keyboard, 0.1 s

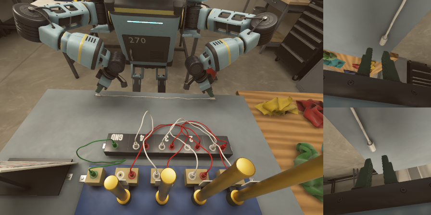R -303 529 561, -61 80 2, -4 -1 -100, 20. L 291 529 559, 62 79 -1, -2 2 100, 20. Base. Camera 593, 4 76 64, 100 -5 0

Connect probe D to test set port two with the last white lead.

R> a1 f1 w1 L> d2 w1
